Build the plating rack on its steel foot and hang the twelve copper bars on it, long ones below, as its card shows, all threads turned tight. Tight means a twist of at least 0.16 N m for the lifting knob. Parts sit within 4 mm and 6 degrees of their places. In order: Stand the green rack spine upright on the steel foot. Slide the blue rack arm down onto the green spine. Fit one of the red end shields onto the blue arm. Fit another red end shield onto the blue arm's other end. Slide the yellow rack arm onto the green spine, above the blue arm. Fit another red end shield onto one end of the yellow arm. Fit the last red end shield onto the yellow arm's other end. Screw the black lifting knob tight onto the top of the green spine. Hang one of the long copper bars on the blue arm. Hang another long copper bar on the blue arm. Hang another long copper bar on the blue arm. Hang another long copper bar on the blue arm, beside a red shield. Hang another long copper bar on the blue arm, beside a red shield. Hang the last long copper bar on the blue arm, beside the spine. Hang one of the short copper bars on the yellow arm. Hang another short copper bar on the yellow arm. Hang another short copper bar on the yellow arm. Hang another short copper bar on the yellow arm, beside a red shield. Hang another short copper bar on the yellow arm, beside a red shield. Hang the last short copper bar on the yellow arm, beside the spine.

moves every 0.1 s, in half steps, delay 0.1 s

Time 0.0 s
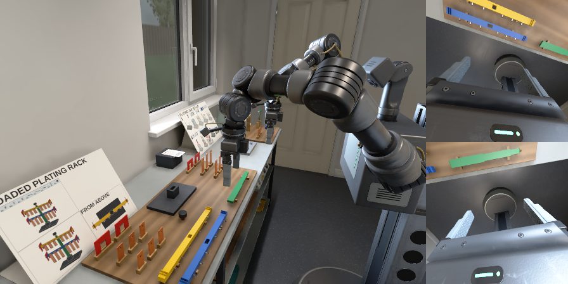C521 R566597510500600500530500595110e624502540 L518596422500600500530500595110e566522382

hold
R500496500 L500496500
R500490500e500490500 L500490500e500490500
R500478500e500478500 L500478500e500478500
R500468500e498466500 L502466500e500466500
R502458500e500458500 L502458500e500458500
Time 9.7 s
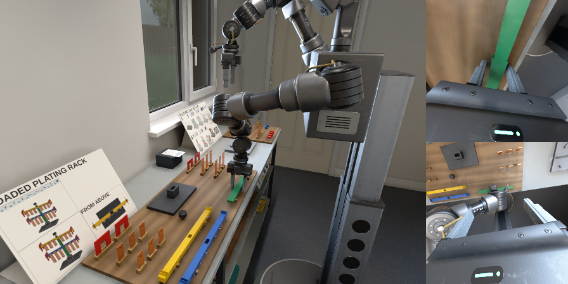C521 R521541524500600500530500595110e578446554 L533660505494599484593499463044e515556473

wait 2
L500500500500500500460
L500500500500500500460
L500500500500500500460
L500500500500500500470
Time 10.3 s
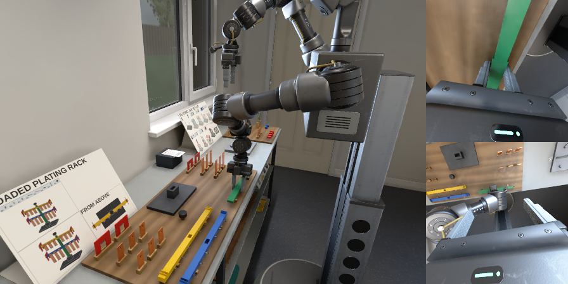C521 R521541524500600500530500595110e578446554 L533660505494599484593500463028e515556473

hold
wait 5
L500482500
L498460500502500502500
L482430498508496504500
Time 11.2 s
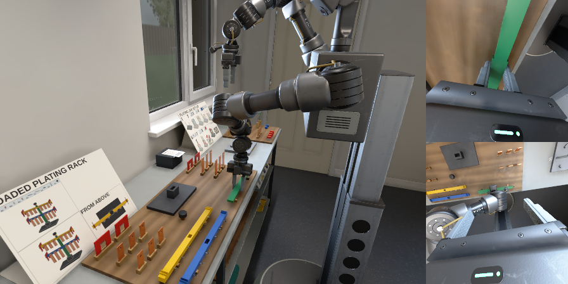C521 R521541524500600500530500595110e578446554 L533658505494599484593500463028e515555473

L464416492514490506500
L442424488524484508500
L432446485530480512500
L424464485532478514500
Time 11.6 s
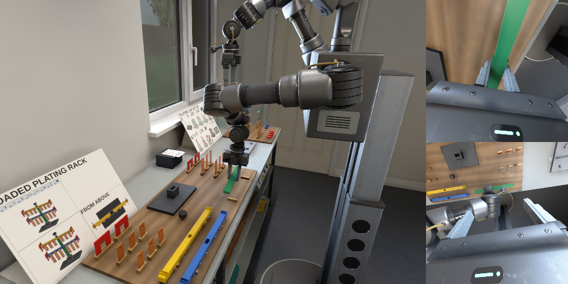C521 R521541525500600500530500595110e578446554 L525644504490599495595508471028e507545465

L424468485532476514500e459478406
L426466487534476512500e465480402
L428466487534478512500e473484404
L428466487534478514500
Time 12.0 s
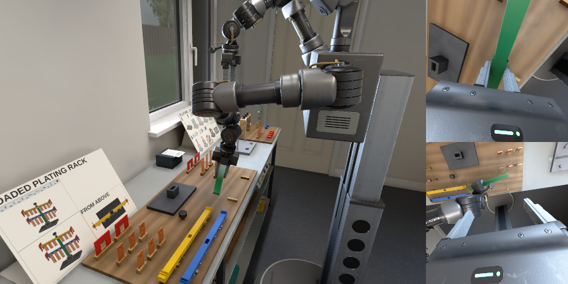C521 R520541524500600500530500595110e578446554 L510638501480597515597521490028e499541447

L428466485534476514500
L428466485534476514500
L428468485534476514500
L432468487534478514500e501512404
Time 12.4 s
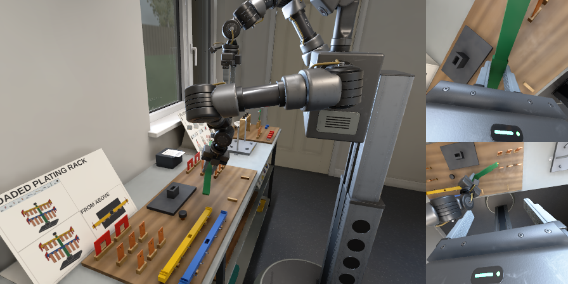C521 R520541524500600500530500595110e578446554 L496632498468589532595530511028e495540427

L434468487534476514500e505512412
L436468486534476514500
L440470488534476514500
L442472488534476514500
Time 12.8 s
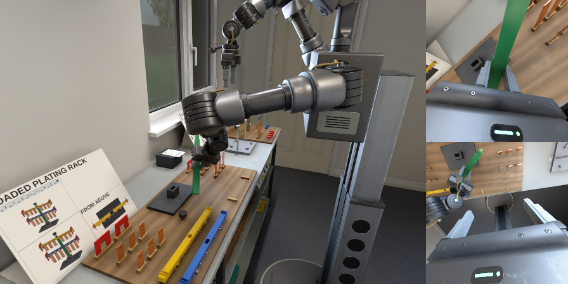C521 R520541524500600500530500595110e578446554 L483626496454577544588534533028e496543410

L444472488534476514500
L448474488534476514500e520532454
L452474490532476514500
L454478492532476514500
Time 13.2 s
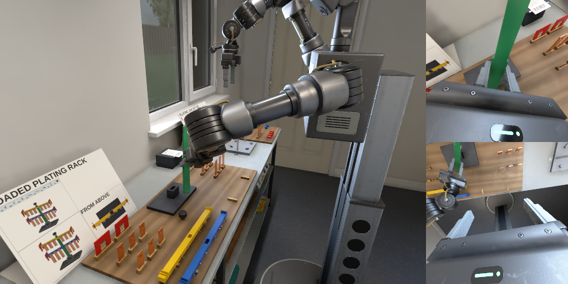C521 R520541524500600500530500595110e578446554 L472621493440561551578531554028e500549398

L456480494534474512500
L462482494534474512500
L466482494532474514500
L472486496532474514500
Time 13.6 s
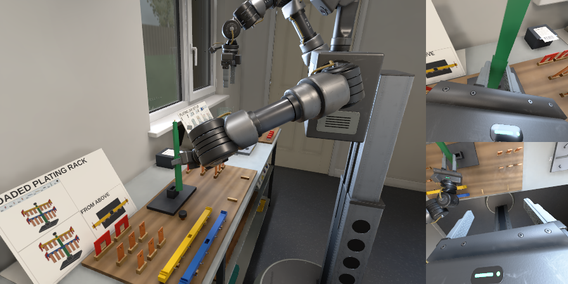C521 R520541524500600500530500595110e578446554 L463618491427545551564523573028e503557395

L474488498532474514500
L480490500532474512500e514554542
L486492500530476512500e514552548
L492496502526478510500
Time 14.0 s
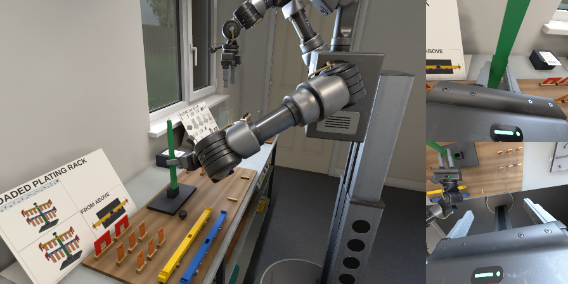C521 R520541524500600500530500595110e578446554 L458616490415529544549510587028e506567399

L496498502522482510500
L498498504516488508500
L500498504510492504500
hold
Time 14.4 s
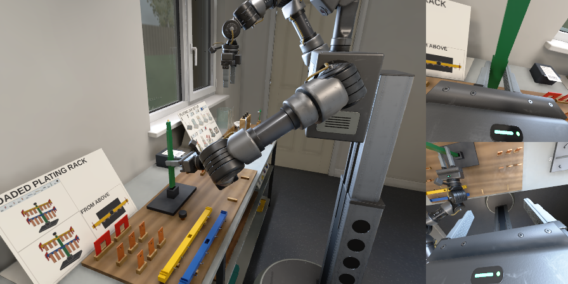C521 R520541524500600500530500595110e578446554 L456616490409518538538501592028e509576407

L502496504502498502500
L502498502
hold
hold
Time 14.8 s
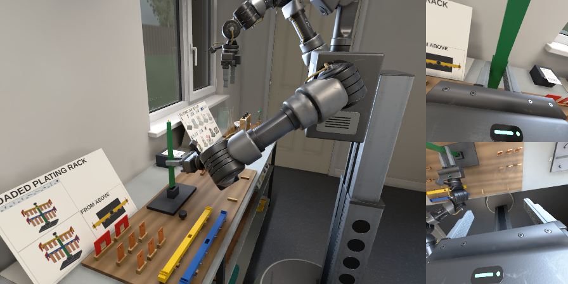C521 R520541524500600500530500595110e578446554 L456616490409517537537500593028e510577409

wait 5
L502496500
hold
hold
hold
L500508500
L502520500
L502530500
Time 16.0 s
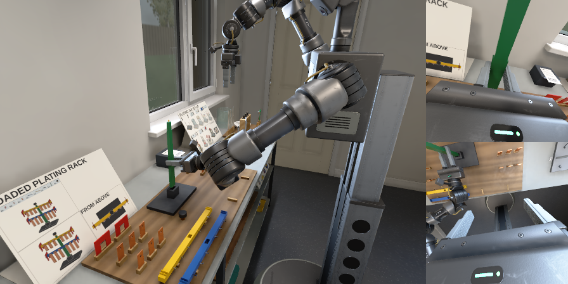C521 R520541524500600500530500595110e578446554 L456616490409517537537500593028e510578409

L502534500
L502536500e508516510
L502538500e508516512
L500530500
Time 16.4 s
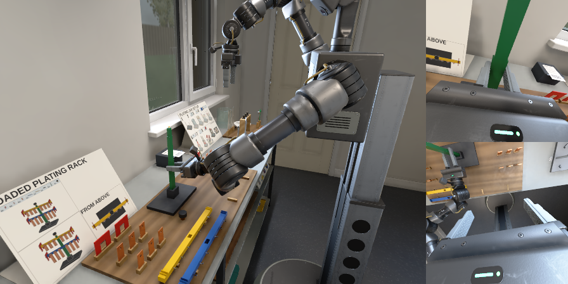C521 R521541524500600500530500595110e578446554 L457623490409517537537500593028e513581410

L500520500
L502508500
hold
hold
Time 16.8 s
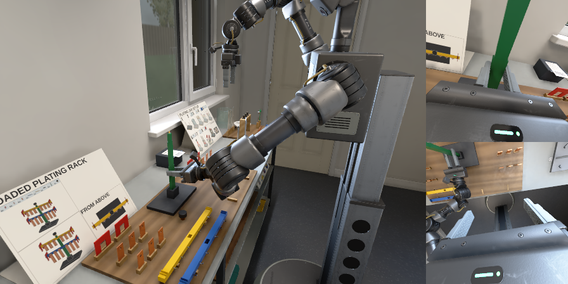C521 R520541524500600500530500595110e578446554 L457628490409517537537500593028e514584411

hold
L500500500500500500512
hold
hold
hold
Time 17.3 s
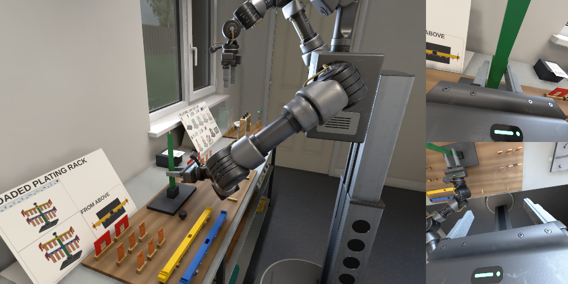C521 R521541524500600500530500595110e578446554 L457628490409517537537500593040e514584411

hold
hold
hold
hold
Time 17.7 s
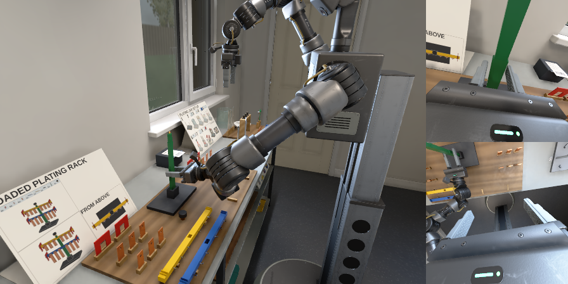C521 R521541524500600500530500595110e578446554 L457628490409517537537500593040e514584411

L518496494
L534494484500502500500
L552496468494508496500e520510446
L556496454486516494500e521502416
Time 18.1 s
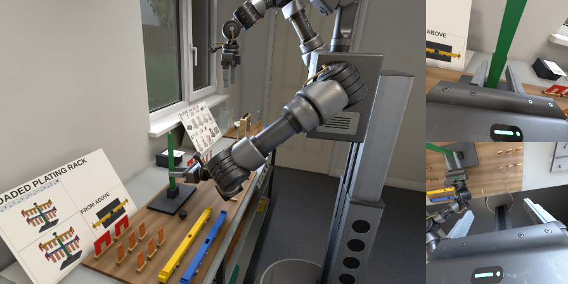C521 R520541524500600500530500595110e578446554 L461627488409518537538500592040e514584410

L546500450478522492500e509476402
L526506452474528490500e489446408
L514510454472530490500e479426416
L510512454472530488500
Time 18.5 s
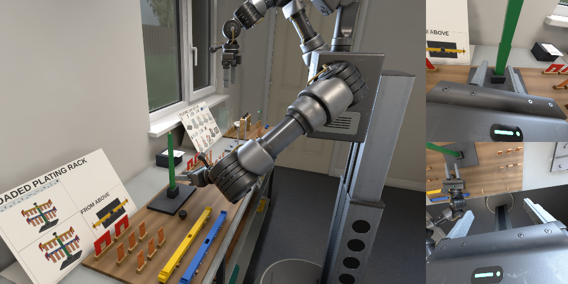C521 R521541524500600500530500595110e578446554 L469628479417529547552511585040e516581394

L510514454472530488500
L512514454472530486500
L514512450472530486500
L514512450472530486500
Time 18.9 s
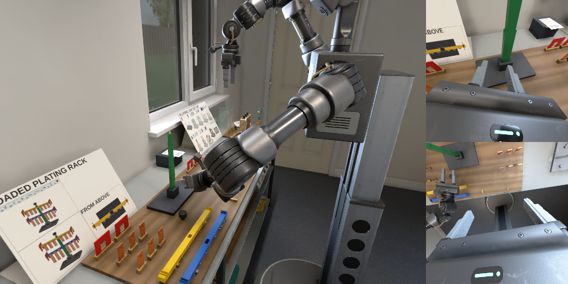C521 R521541524500600500530500595110e578446554 L471630470430545555569521570040e513565379

L512514448472530486500
L514514446470530486500e508442456
L514514444470530486500
L516514442470530488500
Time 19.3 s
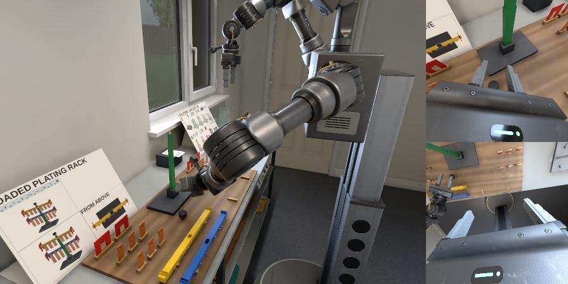C521 R520541524500600500530500595110e578446554 L474633460446561558583526550040e514552370

L516512440472530488500
L516512438472530488500
L516512436472528486500e510466478
L518512436470528486500
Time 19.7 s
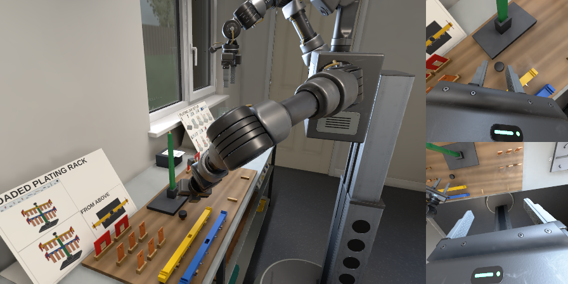C521 R521541524500600500530500595110e578446554 L477635448462575555592526527040e515543364

L519514432470530488500
L519512428470530488500e504476490
L521514422470530488500e508486488
L521512420472530486500e506482490
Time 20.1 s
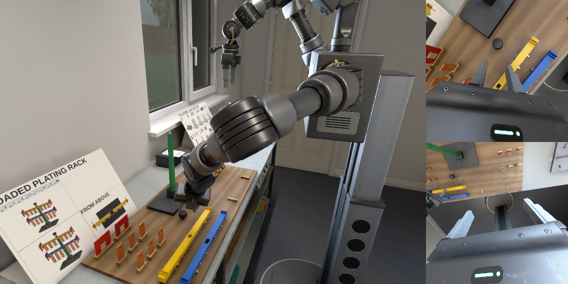C521 R521541524500600500530500595110e578446554 L481638435479587544598522504040e517538361

L523512416472530488500
L523512412472528488500
L527512408472528488500e508494490
L527512410474526488500
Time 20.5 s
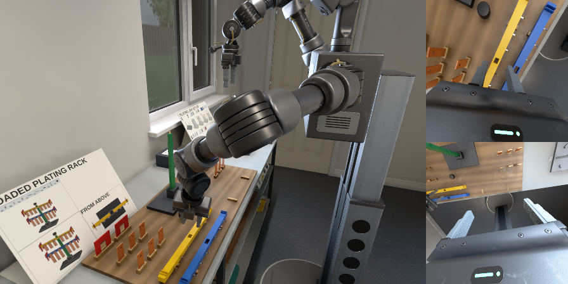C521 R521541524500600500530500595110e578446554 L486640418494595530597512481040e518535358

L525510418476524490500
L521510428480520492500
L516506446486514494500
L512504464490508496500
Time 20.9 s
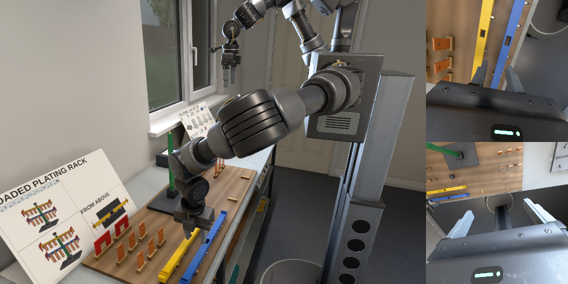C521 R521541524500600500530500595110e578446554 L491642403504599517594502465040e520534356

L506502482494504498500
hold
hold
hold
hold
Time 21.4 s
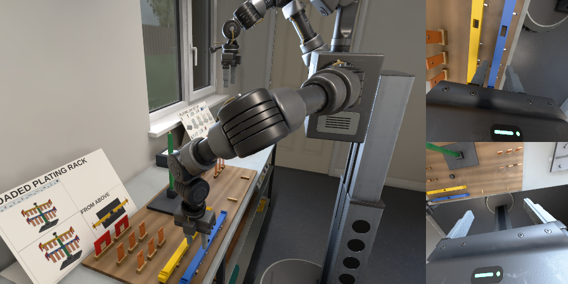C521 R521541524500600500530500595110e578446554 L492642399505599513593500463040e520533356

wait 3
L502512502
L502528504
L504550506
L504562508
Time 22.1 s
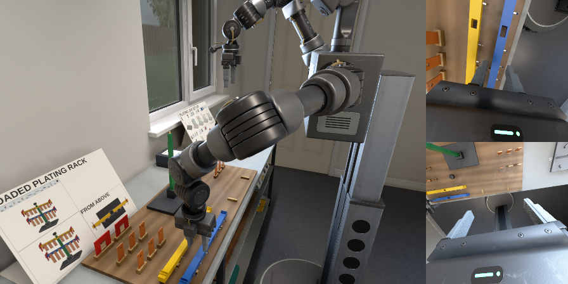C521 R521541524500600500530500595110e578446554 L492646400505599513593500463040e520535357

L504562508
L502552506
L502536506
L502526504
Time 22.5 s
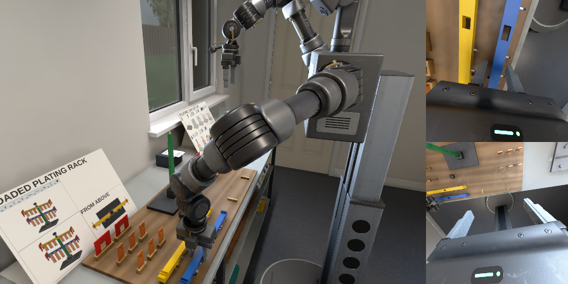C521 R520541524500600500530500595110e578446554 L493657401506599513593500463040e517542361

hold
hold
L500500500
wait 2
L500500500500500500460
hold
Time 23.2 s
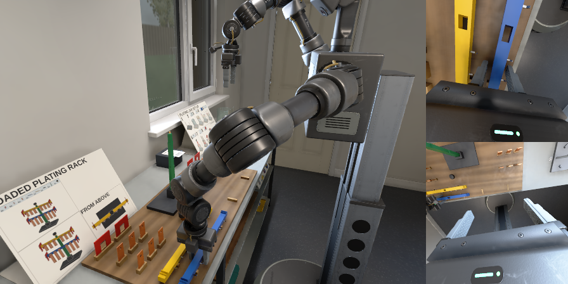C521 R521541524500600500530500595110e578446554 L493660402505599513593500463040e517544362

hold
hold
hold
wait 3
L502482500
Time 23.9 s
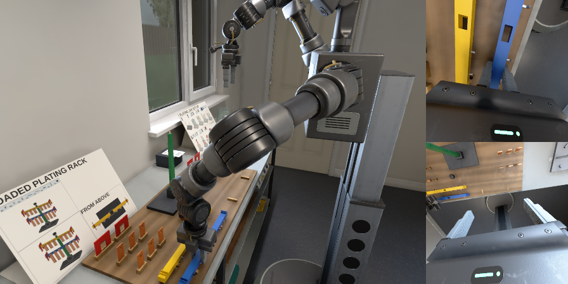C521 R521541524500600500530500595110e578446554 L493660402505599513593500463022e517544362

L500460502
L492428514
L484406528
L474400548504500498500
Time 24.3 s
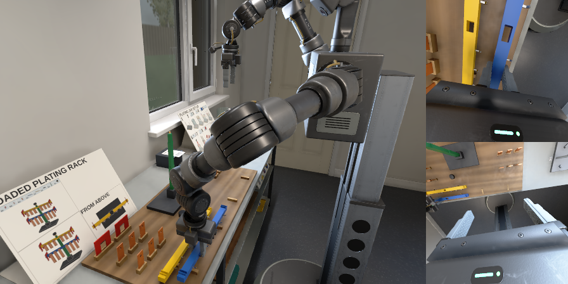C521 R520541524500600500530500595110e578446554 L492651403505599513593500463022e518540360

L465406566e478454522
L459410576506500498500e466454536
L457410578
L457412576504500498500
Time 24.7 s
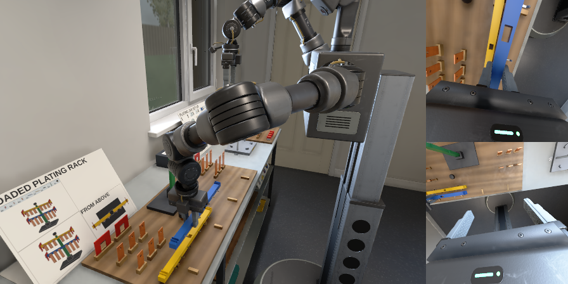C521 R521541524500600500530500595110e578446554 L485633415505599515593501463022e514531363

L457410576504500498500
L459412576506500496500
L459412576
L457412576506500498500
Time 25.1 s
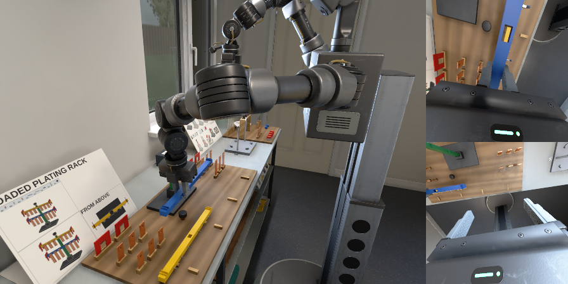C521 R521541524500600500530500595110e578446554 L477616430507598518593500463022e508523373

L457412576
L457410576506500498500e477450566
L459412576
L457414578
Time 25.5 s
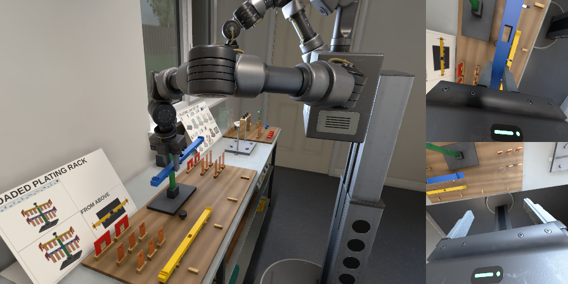C521 R520541524500600500530500595110e578446554 L468598445508598520593500463022e502515384

L453420580502500500500
L449426582
L443436584
L439452584496500502500e493462640
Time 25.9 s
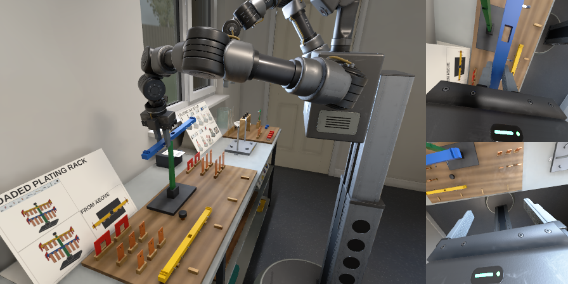C521 R521541524500600500530500595110e578446554 L458583460509597521593500463022e498506402

L437470582494500502500e501474658
L441488570492500504500
L448506556490500504500
L462518536492500504500
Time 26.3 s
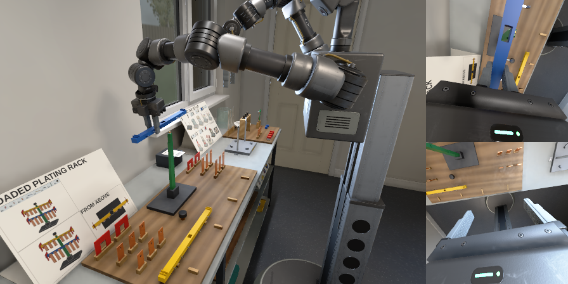C521 R521541525500600500530500595110e578446554 L447578475508598517593499463022e498501431

L474516522494502504500
L486510506
L494502500500500502500
hold
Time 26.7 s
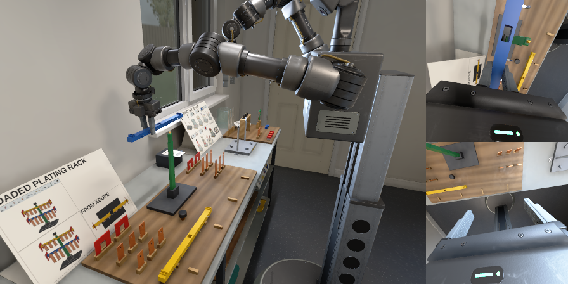C521 R520541524500600500530500595110e578446554 L442581479506599513593499462022e500508448

hold
hold
hold
hold
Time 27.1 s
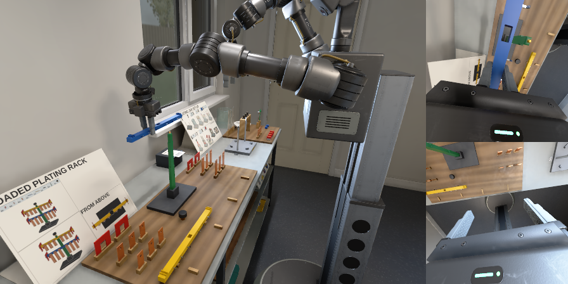C521 R520541524500600500530500595110e578446554 L442581479505599513593500463022e500508448

hold
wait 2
L518500494
L534500486
L554498478
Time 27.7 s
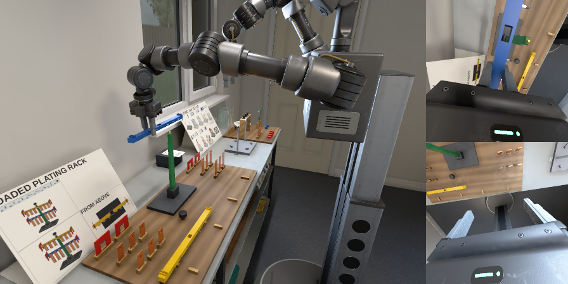C521 R520541525500600500530500595110e578446554 L443582479505599513593500463022e499507447

L562498474e489472388
L548510480
L528524490
L512536500
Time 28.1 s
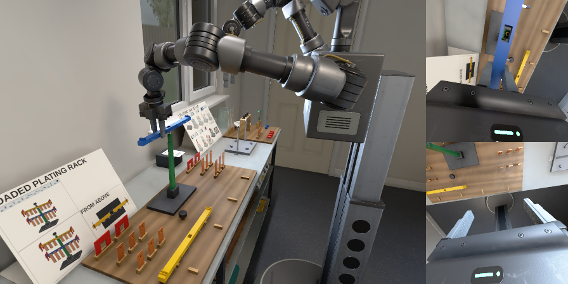C521 R521541524500600500530500595110e578446554 L453583474505599513593500463022e497503427

L504538504
L500538502
L500534498
L502530496
